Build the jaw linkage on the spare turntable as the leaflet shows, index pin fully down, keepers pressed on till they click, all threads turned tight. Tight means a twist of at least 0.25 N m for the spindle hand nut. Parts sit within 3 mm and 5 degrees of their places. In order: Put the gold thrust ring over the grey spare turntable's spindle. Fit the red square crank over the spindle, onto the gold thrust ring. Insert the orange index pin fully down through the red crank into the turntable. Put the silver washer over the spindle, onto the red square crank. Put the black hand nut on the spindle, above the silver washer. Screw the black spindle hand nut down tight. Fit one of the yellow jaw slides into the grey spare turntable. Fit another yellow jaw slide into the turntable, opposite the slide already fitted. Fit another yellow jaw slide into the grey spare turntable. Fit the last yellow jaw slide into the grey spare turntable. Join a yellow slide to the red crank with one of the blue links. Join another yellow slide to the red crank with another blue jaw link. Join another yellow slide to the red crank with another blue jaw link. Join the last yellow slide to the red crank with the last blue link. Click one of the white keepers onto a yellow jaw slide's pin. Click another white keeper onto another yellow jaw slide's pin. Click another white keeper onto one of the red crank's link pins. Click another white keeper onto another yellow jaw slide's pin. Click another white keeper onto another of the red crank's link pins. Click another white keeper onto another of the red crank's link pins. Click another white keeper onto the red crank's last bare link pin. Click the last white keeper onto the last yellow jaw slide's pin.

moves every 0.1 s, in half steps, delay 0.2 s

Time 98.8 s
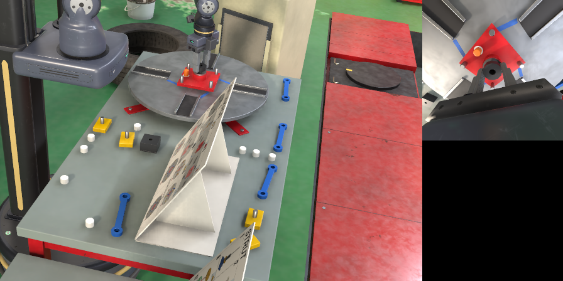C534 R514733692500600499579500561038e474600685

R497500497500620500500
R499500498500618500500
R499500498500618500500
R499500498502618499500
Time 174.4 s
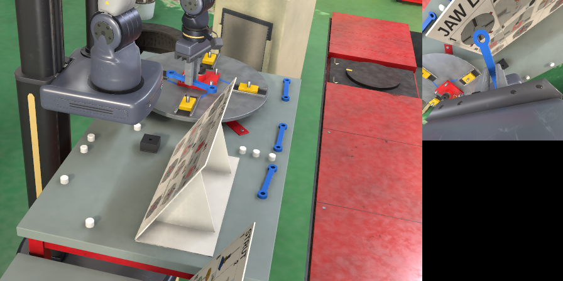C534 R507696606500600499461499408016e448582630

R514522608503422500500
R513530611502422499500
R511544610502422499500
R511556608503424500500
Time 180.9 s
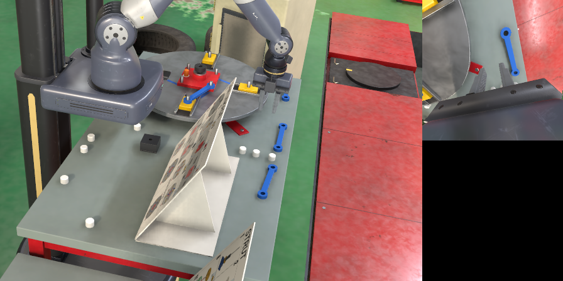C534 R572738638500600501597501476032e521613634

R533512486
R518506490
R507502496
R500500497
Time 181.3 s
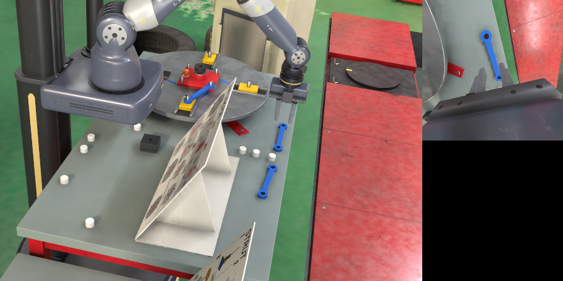C534 R581741634500600500598500479032e526619632

hold
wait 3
R497498500
R496498501
hold
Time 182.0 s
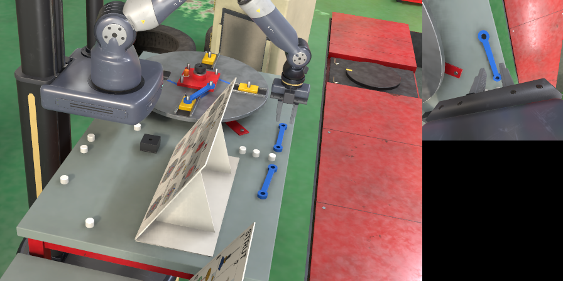C534 R581741634500600500598500479032e526619631

hold
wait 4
R497510500
R497524500
R497542500
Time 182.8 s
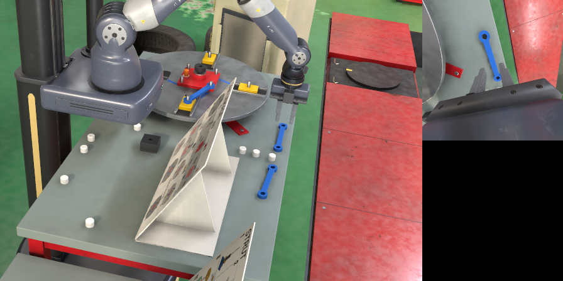C534 R581742634500600500598500479032e526619632

R496554498
R496554498
R497542500499500498500
R497526500
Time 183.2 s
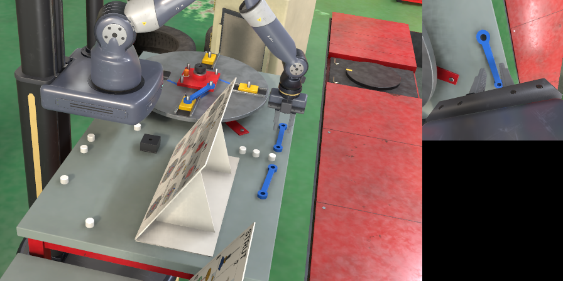C534 R580752634500600500598500479032e531626632

R499516498
R499506498
hold
hold
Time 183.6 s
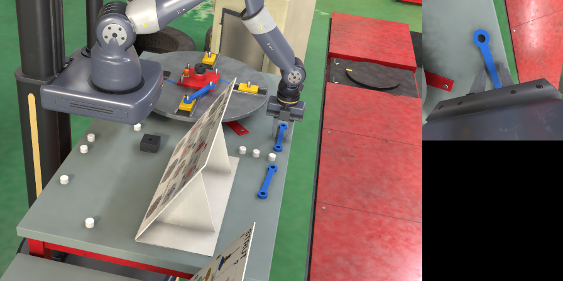C534 R581757634500600500598500479032e532629632

R497498500500500500468
hold
hold
R499498498
hold
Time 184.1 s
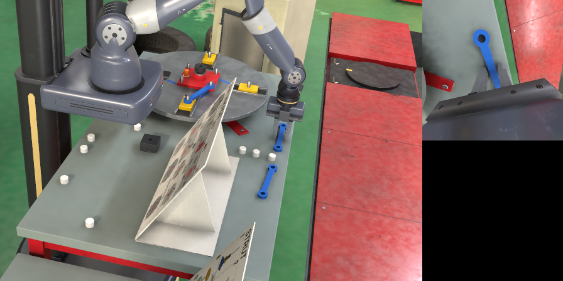C534 R580757634500600500598500479017e532629632

hold
R499490498
R499476498
R497462500
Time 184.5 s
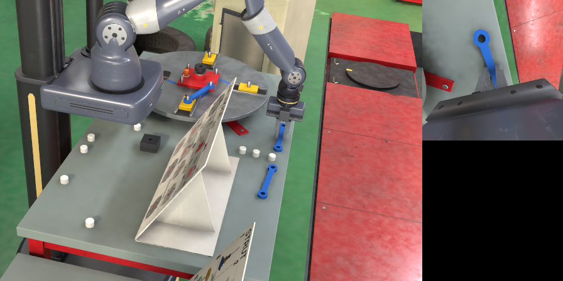C534 R581756634500600500598500479016e532629632

R497450500
R500452500
R499466498
R499482498
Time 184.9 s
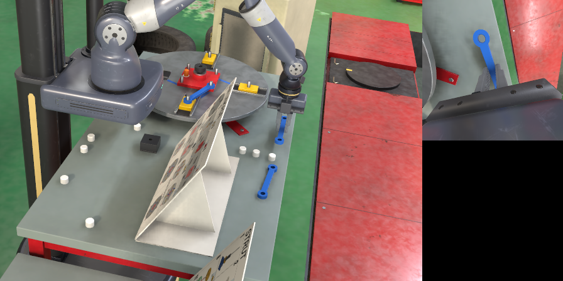C534 R580747634500600500598499479016e528623632

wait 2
R497498500
hold
R493492504
R485484507500498500500
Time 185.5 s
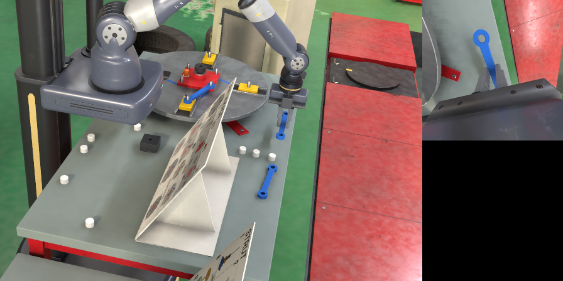C534 R580745634500600500598500479016e527621632

R472472520500490500500
R459458539500476500500
R450446562500460500500
R448442579501446502500
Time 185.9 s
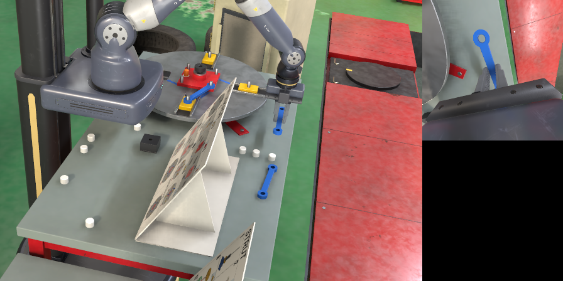C534 R575740639500600500599500487016e523616635

R447446590501436502500
R446454591501432502500
R442464590501430502500
R432476587501428502500
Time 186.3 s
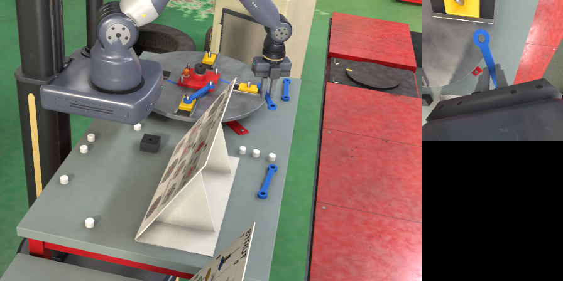C534 R564729657500600500595500532016e512606644

R429486590500432500500
R430490594500438500500
R439498592501452502500
R451504585501470502500
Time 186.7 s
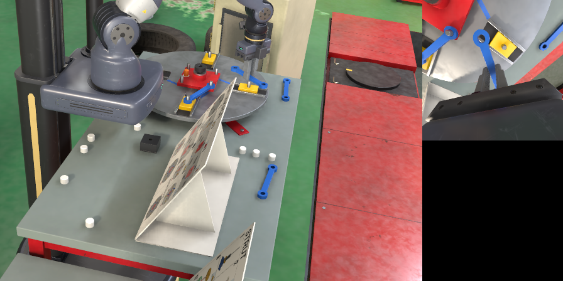C534 R550726677500600499567501574016e503602654

R465514568501484502500
R479524543
R491528520
R497522505502500499500
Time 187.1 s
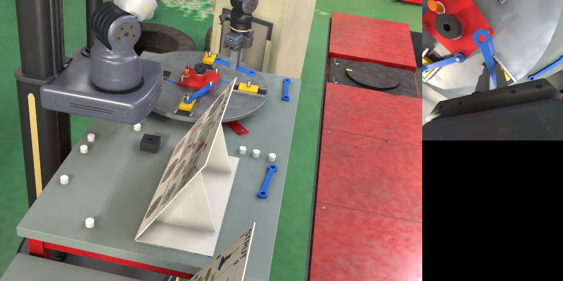C534 R542729692499600499555501584016e501604663

R499512498
R499502498
hold
hold
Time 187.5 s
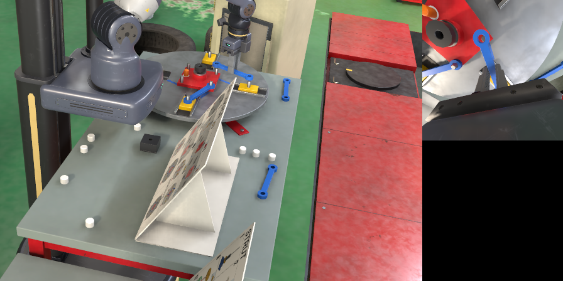C534 R541733693499600500555501584016e502606665

hold
hold
hold
R500498497
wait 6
R499498498
R502502499500502500500
R502504499
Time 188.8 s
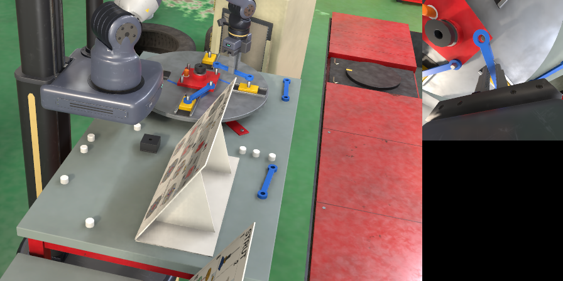C534 R542733693499600500555501584016e502606665

R500506497
R499504498
R499504498
R499504498
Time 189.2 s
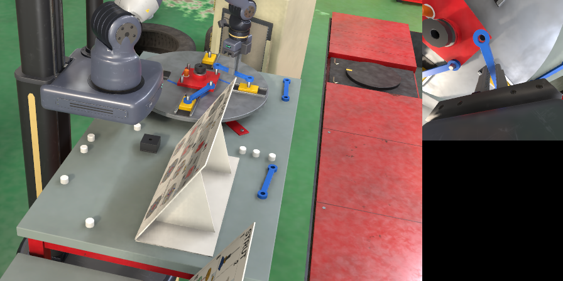C534 R542734693499600500555501583016e503607665

R499504498
R499506498
R499508498
R499508498
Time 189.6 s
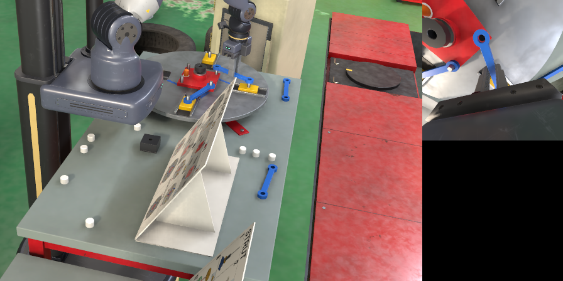C534 R542736693499600500555501583016e504608666

R499508498
R499508498
R499510498
R499508498
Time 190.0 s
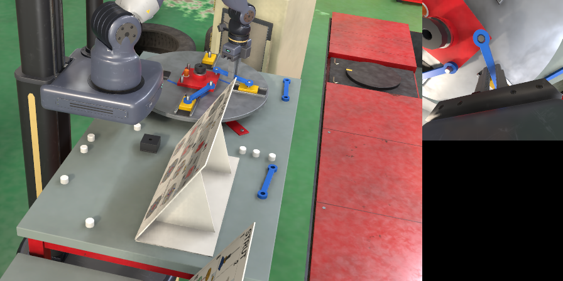C534 R542738693499600500555501583016e505609667

R499506498
hold
R499500498
R499500498498500501510
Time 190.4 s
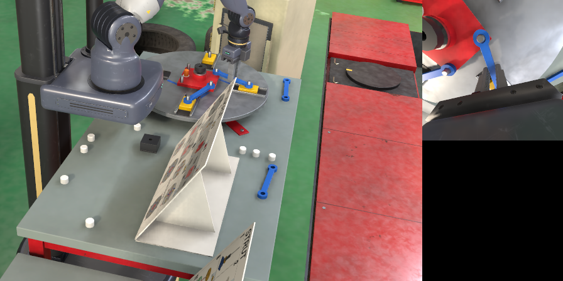C534 R542740693499600500555501583016e506610667

hold
hold
hold
hold
